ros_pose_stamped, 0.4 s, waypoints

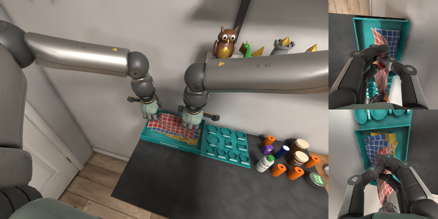R 567 41 168, 33 0 -94, -94 -1 -33, 0, tips 0 -8 143, 23 -6 143, 0 7 148, -23 -7 143. L 570 218 166, 34 0 -94, 94 0 34, 0, tips 0 4 142, 23 0 143, 0 -12 148, -23 0 144. Base. Camera 135 27 650, 69 22 -69, 31 -95 0
right_pose: {position: {x: 0.5671, y: 0.0410, z: 0.1676}, orientation: {x: -0.700, y: 0.694, z: -0.120, w: 0.119}}
right_gripper: {position: 0.0000}
right_thumb: {thumb_x: 0.0000, thumb_y: -0.0081, thumb_z: 0.1432}
right_index: {index_x: 0.0230, index_y: -0.0062, index_z: 0.1430}
right_middle: {middle_x: 0.0000, middle_y: 0.0073, middle_z: 0.1479}
right_ring: {ring_x: -0.0230, ring_y: -0.0072, ring_z: 0.1427}
left_pose: {position: {x: 0.5702, y: 0.2182, z: 0.1657}, orientation: {x: 0.697, y: 0.696, z: 0.122, w: 0.122}}
left_gripper: {position: 0.0000}
left_thumb: {thumb_x: 0.0000, thumb_y: 0.0035, thumb_z: 0.1423}
left_index: {index_x: 0.0230, index_y: 0.0001, index_z: 0.1428}
left_middle: {middle_x: 0.0000, middle_y: -0.0122, middle_z: 0.1477}
left_ring: {ring_x: -0.0230, ring_y: 0.0001, ring_z: 0.1438}
base: {forward: 0.0000, left: 0.0000, turn_left: 0.000}

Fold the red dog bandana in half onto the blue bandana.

right_pose: {position: {x: 0.5261, y: 0.0419, z: 0.1707}, orientation: {x: -0.704, y: 0.698, z: -0.094, w: 0.096}}
right_gripper: {position: 0.0005}
right_thumb: {thumb_x: 0.0000, thumb_y: 0.0029, thumb_z: 0.1377}
right_index: {index_x: 0.0230, index_y: -0.0059, index_z: 0.1430}
right_middle: {middle_x: 0.0000, middle_y: -0.0057, middle_z: 0.1425}
right_ring: {ring_x: -0.0230, ring_y: -0.0077, ring_z: 0.1424}
left_pose: {position: {x: 0.5291, y: 0.2198, z: 0.1682}, orientation: {x: 0.701, y: 0.700, z: 0.098, w: 0.098}}
left_thumb: {thumb_x: 0.0000, thumb_y: -0.0060, thumb_z: 0.1373}
left_index: {index_x: 0.0230, index_y: 0.0001, index_z: 0.1427}
left_middle: {middle_x: 0.0000, middle_y: 0.0004, middle_z: 0.1428}
left_ring: {ring_x: -0.0230, ring_y: 0.0007, ring_z: 0.1430}
base: {forward: 0.0001, left: 0.0000, turn_left: 0.000}
